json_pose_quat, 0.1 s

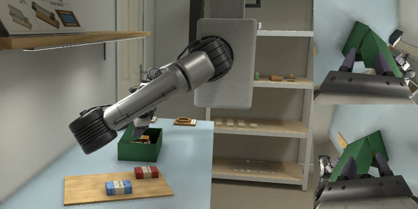R 373 -342 162, 19 66 -73, -18 -71 -68, 53. L 322 -25 153, 35 -56 -75, 40 -63 66, 51. Base. Camera -11 1271 524, 19 -96 -21, -98 -19 2
{"right": {"position": [0.373, -0.342, 0.162], "rotation": [0.364, -0.922, 0.120, -0.058], "gripper": 0.053}, "left": {"position": [0.322, -0.025, 0.153], "rotation": [0.338, 0.899, 0.261, 0.097], "gripper": 0.051}, "base": [0.000, 0.000, 0.000]}

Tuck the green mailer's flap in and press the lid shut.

{"right": {"position": [0.389, -0.337, 0.166], "rotation": [0.367, -0.929, 0.048, -0.029], "gripper": 0.073}, "left": {"position": [0.312, -0.016, 0.165], "rotation": [0.319, 0.914, 0.246, 0.054], "gripper": 0.052}}
